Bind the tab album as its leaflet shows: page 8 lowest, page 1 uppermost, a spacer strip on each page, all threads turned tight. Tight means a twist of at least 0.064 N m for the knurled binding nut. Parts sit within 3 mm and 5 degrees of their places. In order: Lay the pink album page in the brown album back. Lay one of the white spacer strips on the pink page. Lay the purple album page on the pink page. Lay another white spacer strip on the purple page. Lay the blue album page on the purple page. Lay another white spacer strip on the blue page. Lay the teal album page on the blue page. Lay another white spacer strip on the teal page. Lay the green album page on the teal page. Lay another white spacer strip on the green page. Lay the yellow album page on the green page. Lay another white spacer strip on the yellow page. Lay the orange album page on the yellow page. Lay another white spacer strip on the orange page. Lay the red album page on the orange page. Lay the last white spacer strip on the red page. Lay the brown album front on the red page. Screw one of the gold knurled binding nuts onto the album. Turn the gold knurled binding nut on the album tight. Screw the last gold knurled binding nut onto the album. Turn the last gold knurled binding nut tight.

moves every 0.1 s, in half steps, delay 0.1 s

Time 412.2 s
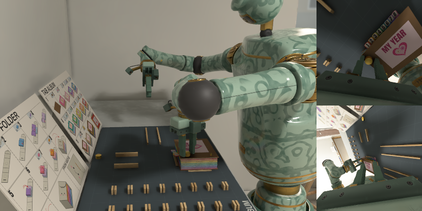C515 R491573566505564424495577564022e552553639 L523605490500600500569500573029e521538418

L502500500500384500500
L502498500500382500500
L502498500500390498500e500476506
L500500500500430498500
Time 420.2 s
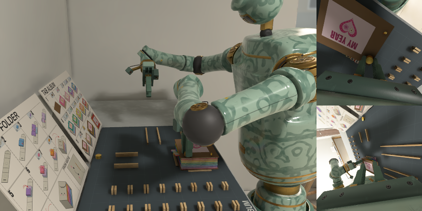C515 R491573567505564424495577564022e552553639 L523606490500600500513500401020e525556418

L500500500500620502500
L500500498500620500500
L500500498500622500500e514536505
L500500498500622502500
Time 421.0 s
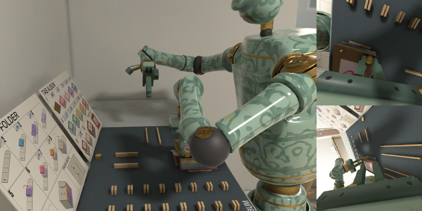C515 R491573566505564424495577564022e551553639 L523606490500600500400500506020e530571421

hold
hold
hold
L500500500500500500500
hold
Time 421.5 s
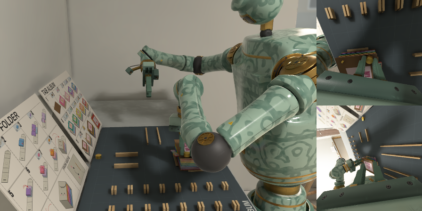C515 R491573567505564424495577564022e552553639 L523606490501600500404500527020e530572421

hold
hold
L500500500500500500500
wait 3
L500500500498450500510
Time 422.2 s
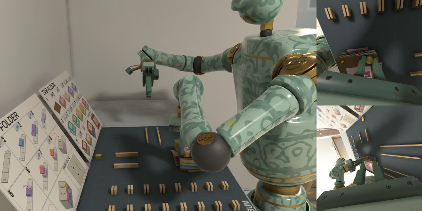C515 R491573566505564424495577564022e551553639 L523606490501600500403500524021e530572421

L500500500498400500509
L500498498500380500500e489466489
L502498498500380500500
L502498500500380498500
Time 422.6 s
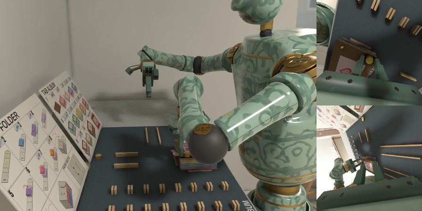C515 R491573566505564424495577564022e551553639 L523606490500600500419500442029e527565419

L502498502500380498500e488466493
L500498500500380500500
L502500500500378500500
L502498500500378498500e492470495
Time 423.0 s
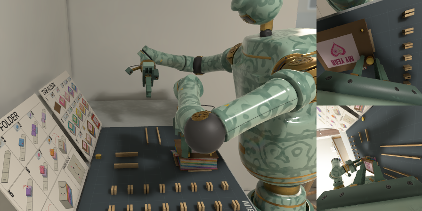C515 R491573566505564424495577564022e551553639 L523606490500600500483500402029e525557418

L502498500500380498500
L500498500500378498500
L502500500500380498500e494470500
L502500500500380498500
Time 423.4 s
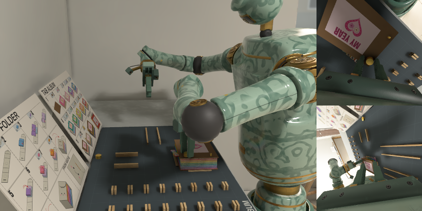C515 R491573566505564424495577564022e551553639 L523606490500600500573500431029e523550417

L502500500498380498500
L500498500498380498500e494470502
L500498500500380500500
L502498500500380500500
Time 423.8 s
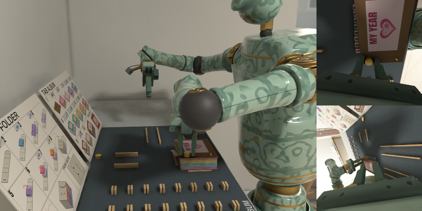C515 R491573567505564424495577564022e552553639 L523606490500600500600500501029e522544418

L502498500500378498500
L502500500500380498500e496474504
L502500500500380498500
L502498500500380498500
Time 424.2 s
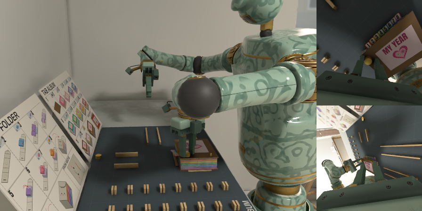C515 R491573566505564424495577564022e551553639 L523606490500600500562500578029e521537419

L500498500498380498500e497470508
L502500500498380498500
L502500500500388500500
L500498500500428500500
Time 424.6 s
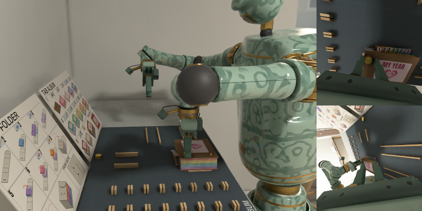C515 R491573566505564423495577564022e552553639 L523606490500600500474500597029e521531421

L500498500500472500500
hold
hold
L502500498500550500487
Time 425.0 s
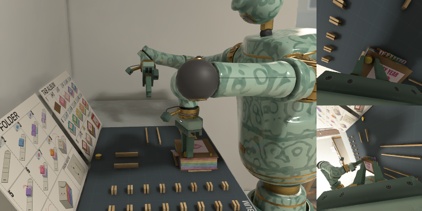C515 R491573566505564424495577564022e552553639 L523606490500600500469500595029e521530421

L500500498500600500500e503534490
L500498500502620500500
L500498502502620500500
L500498502502620502500
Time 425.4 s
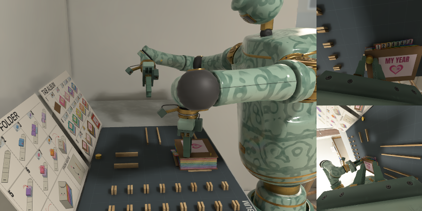C515 R491573566505564424495577564022e552553639 L523606490500600500545500589020e521536419

L500500502502622502500
L502498502502622502500
L502498502500620502500e502534496
L502500502500620500500
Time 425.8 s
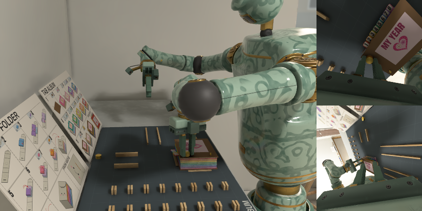C515 R491573566505564424495577564022e551553639 L523606490500600500598500521020e522542418

L502500502502620500500
L502498502502620500500
L502498502502620502500e508534501
L502498502500622502500
